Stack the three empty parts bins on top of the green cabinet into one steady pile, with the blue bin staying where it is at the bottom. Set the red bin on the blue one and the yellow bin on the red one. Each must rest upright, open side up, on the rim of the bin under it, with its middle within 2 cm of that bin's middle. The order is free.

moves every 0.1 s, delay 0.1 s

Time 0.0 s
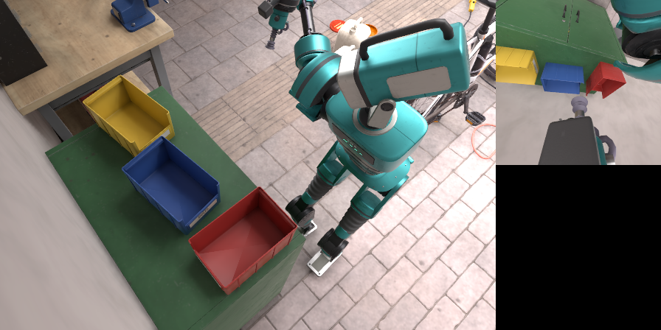C561 R515653418476591467593512465040e542656485

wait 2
R500500500499501500500
R501499501498502501500e499505502
R502498502496504502500e497508502
R502498502495505502500e496510503
R503497503493506502500e494512503
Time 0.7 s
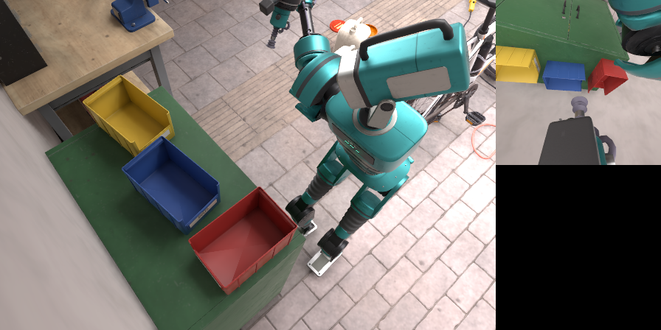C561 R516652419472589464591512460040e541659486

R504496503491508503500e493515504
R504496504489509503500e491517503
R505495504488509503500e490518502
R505495504486510503500e488520501
R506494505484511503500e485520500
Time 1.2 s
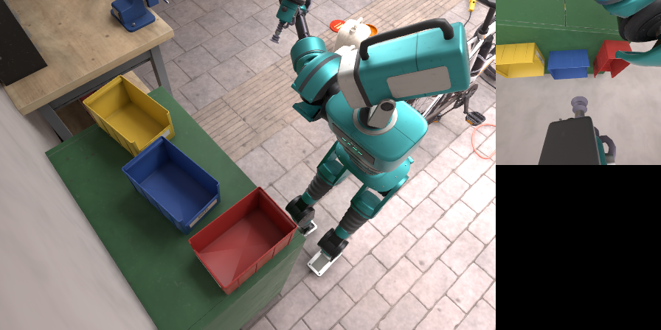C561 R518650421460577451582507443040e535669487

R508493505482511503500e482520499
R509492505480511503500e481520498
R509492506477511503500e480519495
R511491506475511502500e477517494
R512490506474509501500e475511491
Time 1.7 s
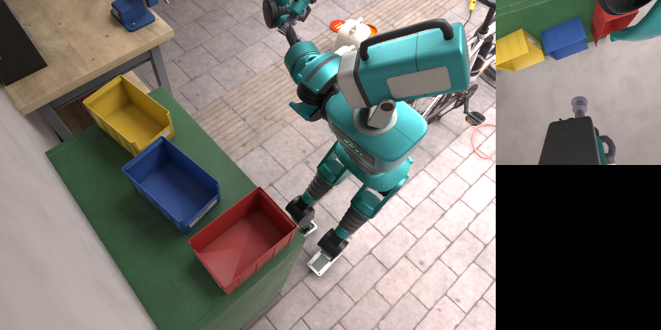C561 R524645424444550435568484429040e524680486

R513490506472508501500e474507489
R516490507470506501500e474504488
R518489508469504500500e475500488
R520490508468501500500e476494487
R523491509467498500500e479490487
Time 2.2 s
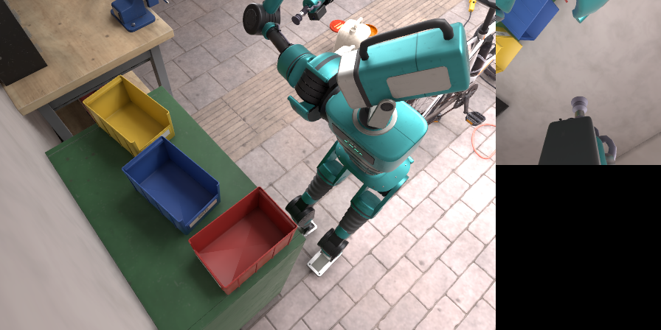C561 R532640427436512424562450440040e513682481

R525491510466496499500e482485488
R518487501477492498500e483478487
R499476477500487495500
R482470452519485493500e479463475
R475473438526485493500e478463470
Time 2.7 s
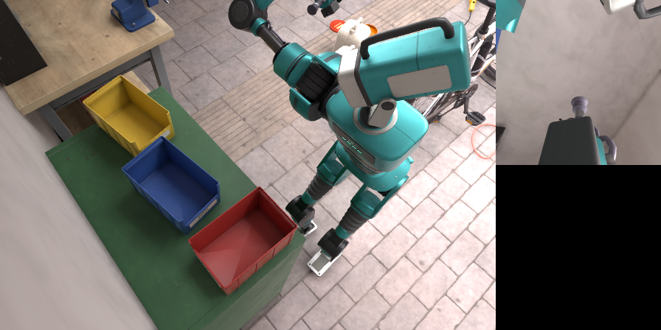C561 R536629420451496413565432466040e500667470

R474481432526486494500e480468468
R473491428525487494500e481473466
R473502425524489494500e482477465
R474512424523490494500e483480462
R476522426522491495500e485483460
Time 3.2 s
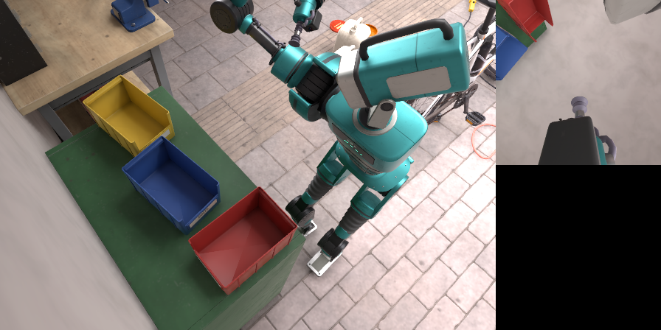C561 R524625385471539412566442453040e491654454

R477532429521492496500e488487461
R479541434521493497500e490490462
R481547440520494498500e491492463
R484552446519494499500e493494464
R485556454518495500500e495496466
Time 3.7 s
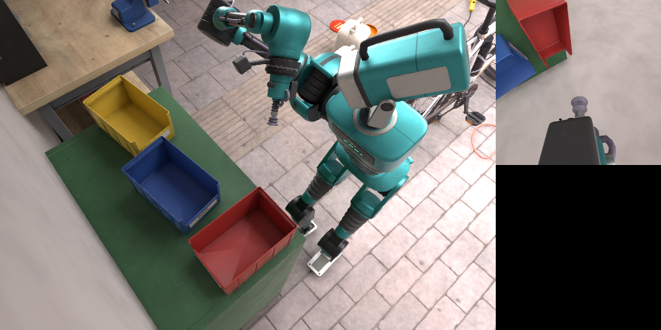C561 R512645348485572432570459442040e485646433

R486557462517496501500e496498468
R487555469515496502500e497500471
R488554475514496502500e497502473
R489551482513496502500e498503476
R491546487511497502500e500502478
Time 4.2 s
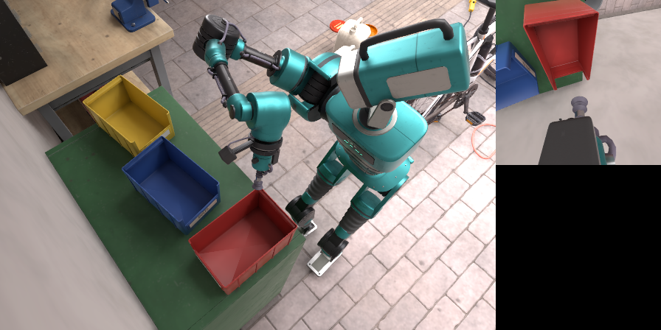C561 R505678329488590457576481438040e483645413

R492541491510497502500e500502482
R493534494509497503500e501501484
R494529496507498502500e501501487
R495522498505498502500e500502491
R496515499504499502500e500501493
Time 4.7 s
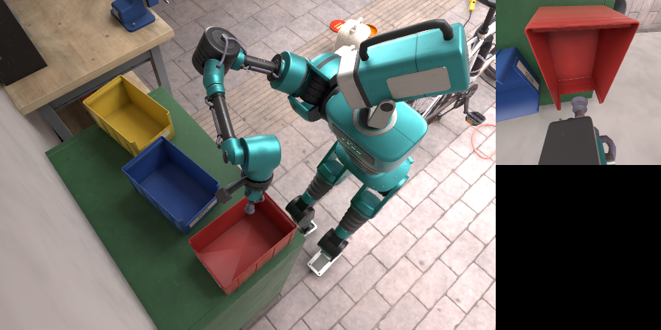C561 R501695326486595470579493439040e483646405

R498510499e500501495
R500505499501500500500e500500499
hold
hold
hold
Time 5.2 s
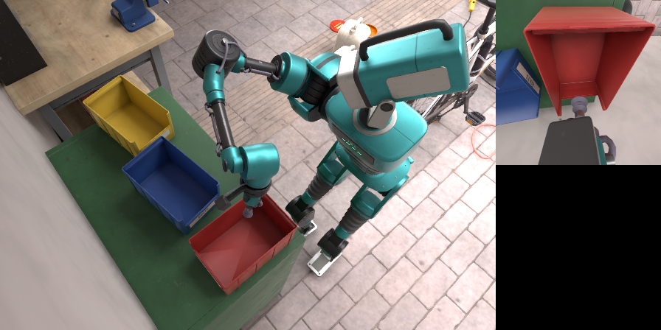C561 R501699326485595473580495440040e483647403

R500502500
R499512498
R499524495
R499536492502500499500
R499545490504500497500
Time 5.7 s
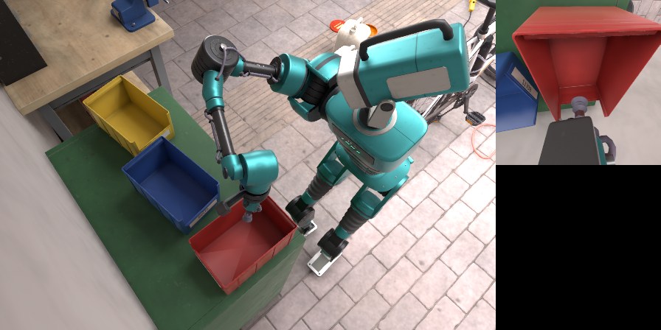C561 R500706324485595474580496440040e482649401

R499549489507500496500
R498549489509500496460e500524472
R498546491509500496500
R499541494508500496500
R499532497505500497500
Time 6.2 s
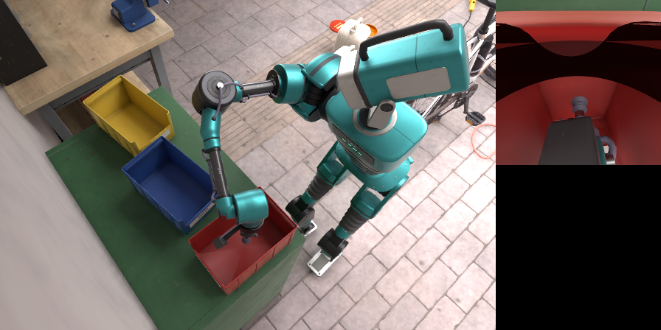C561 R499735319494599490579499439000e481665385

R499523498
R500516499
R500512500
R501511501
hold
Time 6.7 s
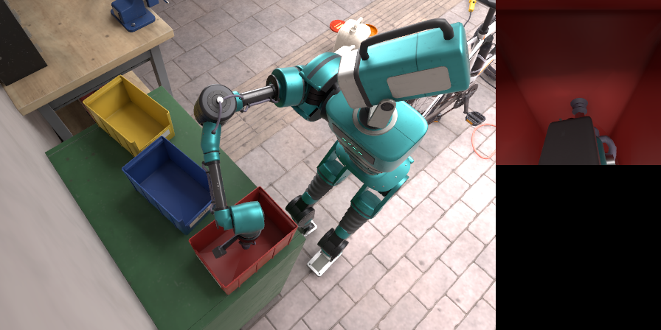C561 R499741318495599491579499439000e481669383

hold
hold
R500495501500499500500
R500482501500498500500
R498465500500496500500
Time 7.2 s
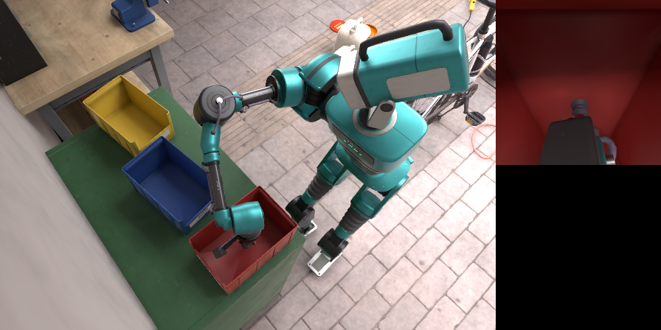C561 R499740318495600492580499440000e481669383

R498455503500494501500
R494450505500490500500e501475515
R491449507500486500500
R487453509500484500500
R484461512500483500500
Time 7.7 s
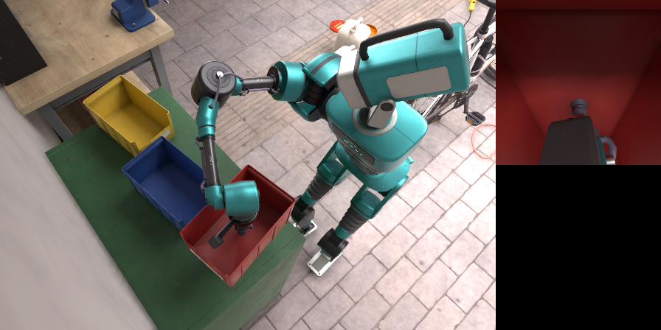C561 R495713321497599491591499459000e481657393

R482470513500482500500
R481478514500481500500
R481485514500481500500
R480489514500482500500
R479493515500482500500
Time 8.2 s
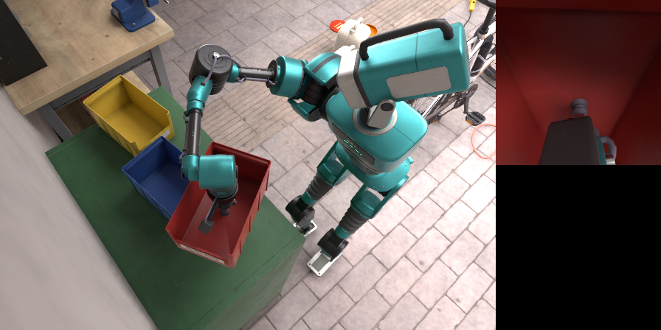C561 R486702328500599490600499491000e479656402

R479496515500482500500
R480498515500482500500
R480499515500481500500e498503514
R480499515500481500500
R480500515500482500500
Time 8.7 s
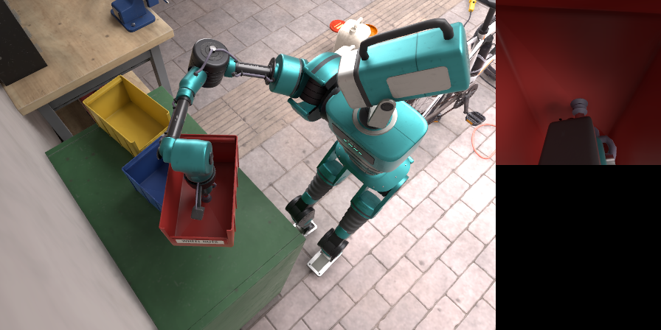C561 R474700337504599491596499527000e477659410

R480501516500482500500
R480501515500482501500
R480502515500481500500
R481502515500481500500
R481503515500482500500
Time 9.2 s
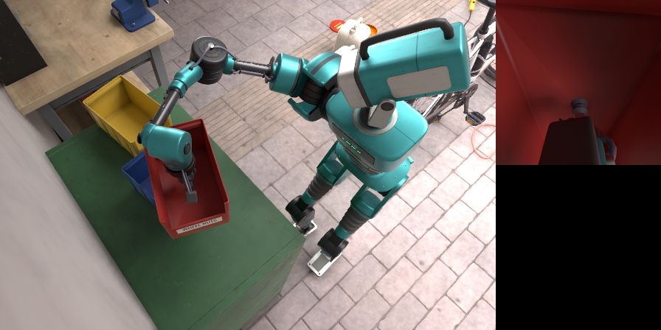C561 R462702346507599493579499562000e476663417

R481503515500482500500
R481504516500481500500
R482504516500481500500
R482504515500482500500
R483504514500483500500
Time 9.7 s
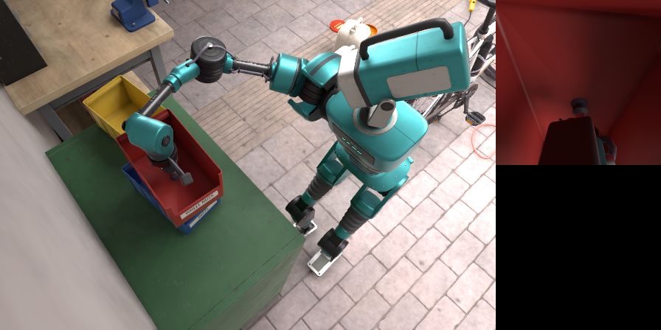C561 R452704355510599496552499585000e475666421

R487503512500486500500
R491502509500490501500
R495501505500494501500
hold
hold
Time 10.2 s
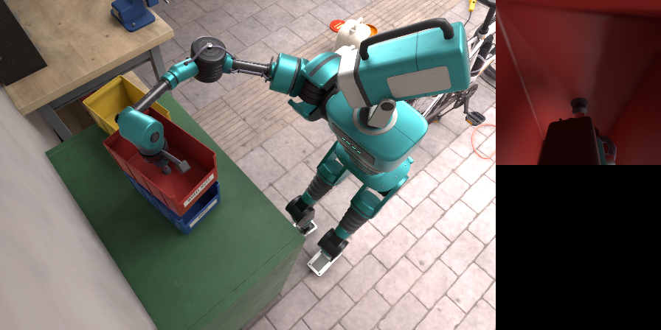C561 R447706359509600497537499593000e475667422

hold
R500502499
R500505498500499500500
R500506499
R500506499
R500505500e500499500
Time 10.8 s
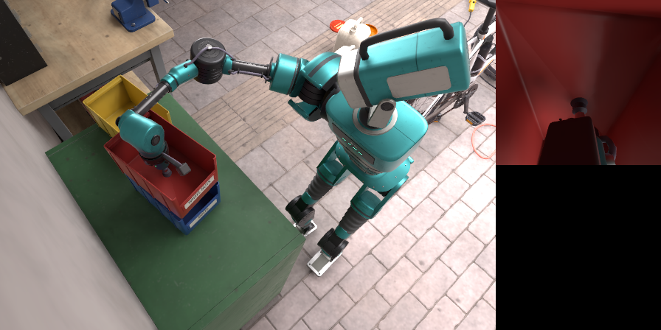C561 R447708358509600498536499593000e475668422

R500504500500500500530e500499500
R500503500
hold
hold
hold
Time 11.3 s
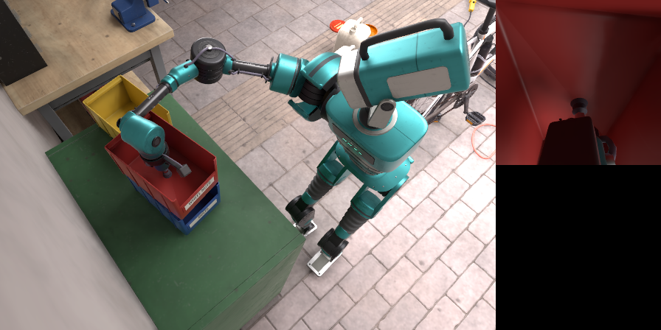C561 R447710358509600497536499593040e475668422

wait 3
R500491500500500501500
R499479501499500503500
R497469505498500508500
R494464511497501513500
R491462516496501517500
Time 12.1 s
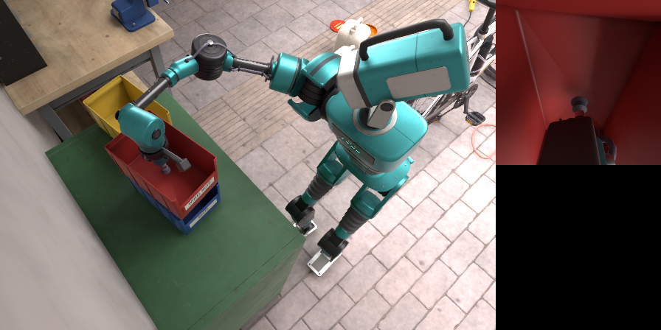C561 R446702359503600496536503593040e476665424

R488463520496501518500
R484462525497501516500e510487524
R480462530498501513500e510487521
R476468534500501509500
R473477538502500506500
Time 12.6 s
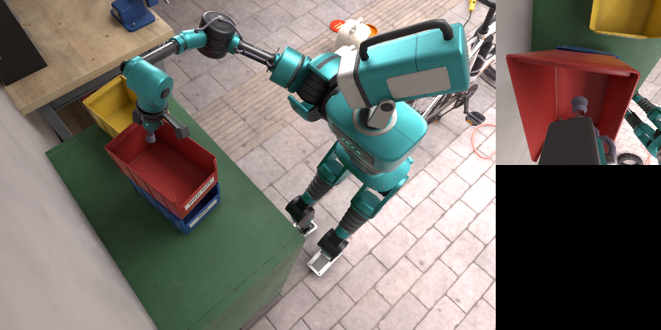C561 R437678374471595490534520592040e481657438

R471491540503500504500
R469503542503501503500
R470513541503501502500
R472520540503500501500
R475527539503501501500
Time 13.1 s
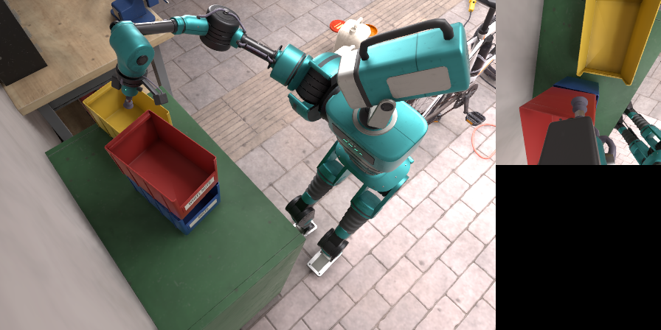C561 R421678396466594494534518592040e483662446

R477532537503501502500
R481537533502501501500
R484539528501502500500
R489536520501502500500
R494530512501502499500
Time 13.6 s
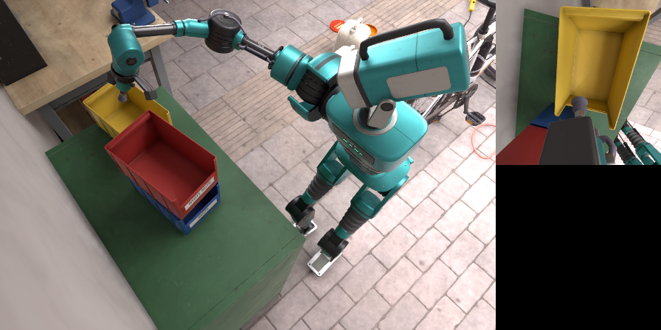C561 R411696413465594499536515592040e484669451

R497517506
R499505502
hold
hold
R500511500500501501500
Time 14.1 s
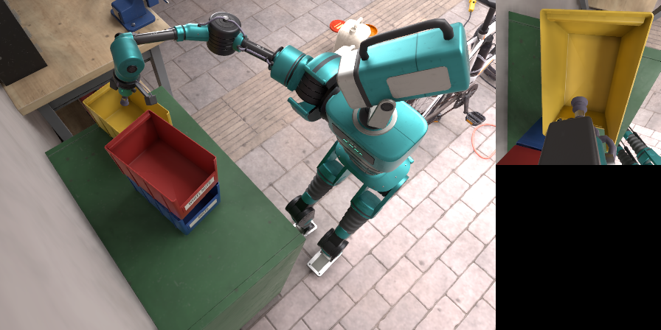C561 R410704417466594500537513592040e484672452

R499523501500502501500
R498534503500503498500e498505500
R497541503499503494500
R496544503498503490500
R496544503499503487460
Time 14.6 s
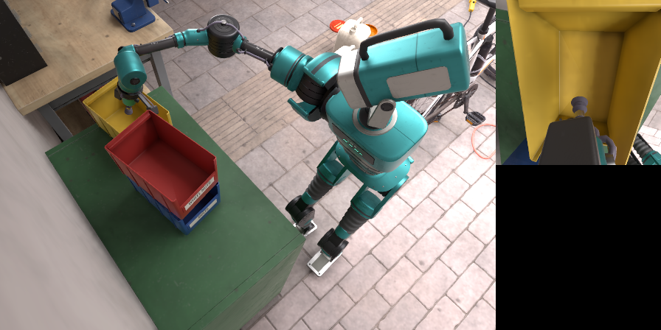C561 R409720418471596501542512590040e483676450

R497540502499502488500
R498535501499501491500
R498527501499501495500
R499518500
R499513500500500500500
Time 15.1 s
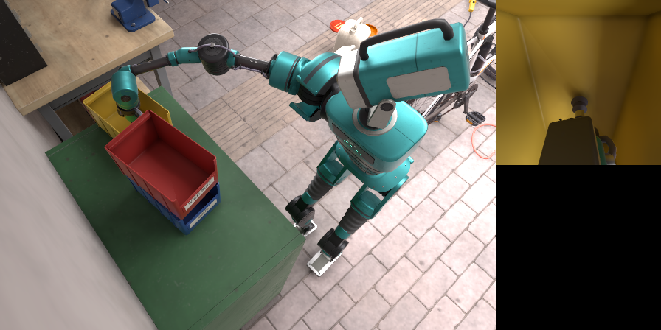C561 R407738419488599500546506588040e478682441

R500511500
R500510500
hold
hold
hold
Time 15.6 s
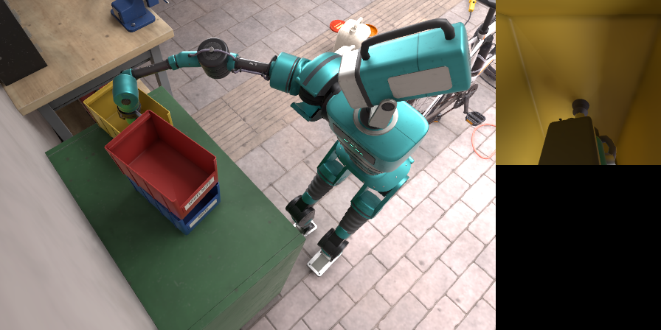C561 R407741419488599499547506588000e478683440

R500495501
R500482501
R500466502500501500500
R501456503
R501451503
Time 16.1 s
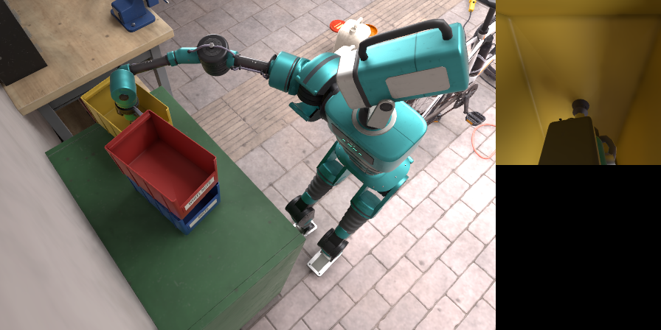C561 R407731419488599500547506588000e479678442

R501448503
R502446503500501500500
R503445501
R503446500
R504447498501501500500e502474488
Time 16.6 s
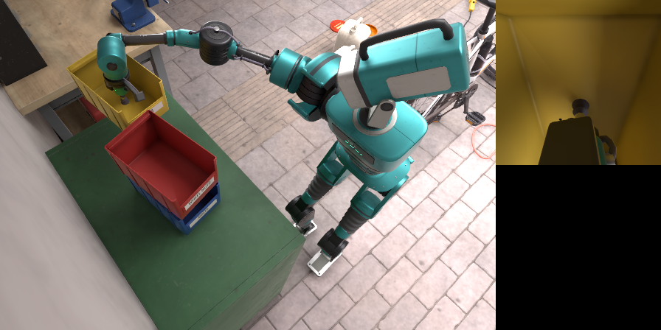C561 R408703421488599499548506588000e480668441

R506447494e503472486
R508447490
R512452484500500500500
R516457476
R521468467
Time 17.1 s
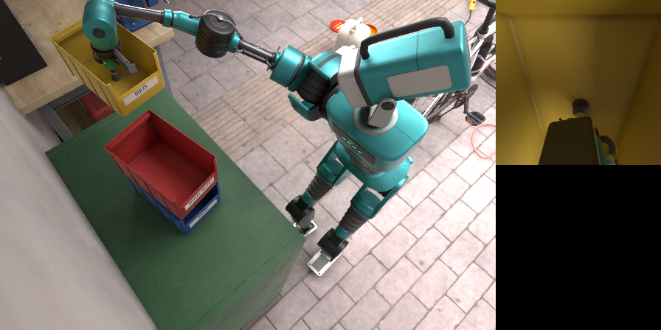C561 R413675415488599500549506587000e481654433

R525479459
R526489456
R527497455
R527502454
R527505454
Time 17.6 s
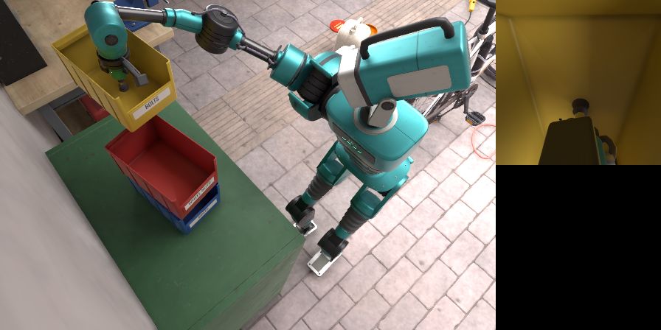C561 R426668392488599500549506587000e482651431

R528507454e499497488
R527508454e499497485
R527508455e498498482
R526509457e498498481
R521509465500499500500e499499483
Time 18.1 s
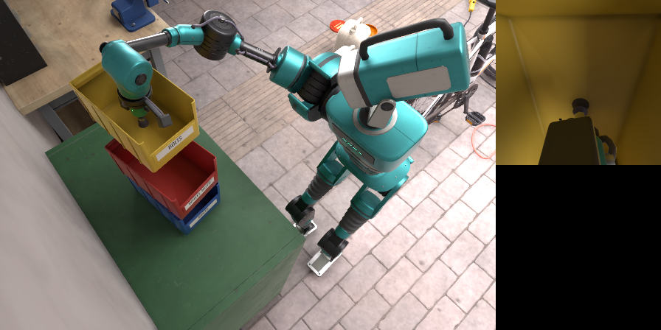C561 R441672367488599500549506587000e481650422

R515506475e499499486
R508503487
hold
hold
hold
